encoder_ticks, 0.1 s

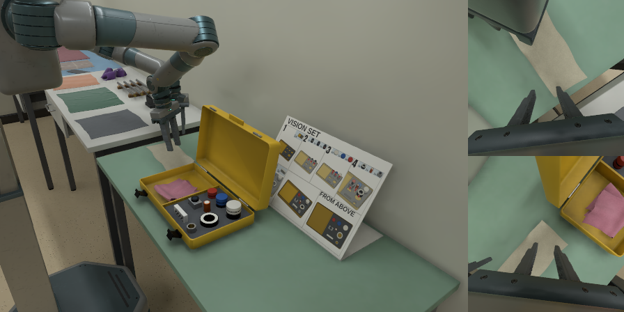R joints 84 8 -128 103 -112 63 -12, 497 -36 80, 10 -13 -99, -88 -47 -3, 43. L joints 60 25 -88 90 63 -79 -54, 580 103 72, 0 -1 -100, -86 52 0, 54. Torso joints 911. Base. Camera -88 -1262 743, 52 72 -47, 81 -58 1
3002,2138,595,3218,771,2766,1906,43,2735,2337,1044,3075,2762,1149,1431,54,911,0,0,2048

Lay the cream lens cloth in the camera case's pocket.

3010,2099,577,3255,735,2799,1856,43,2747,2324,1028,3067,2772,1157,1333,58,912,0,0,2048
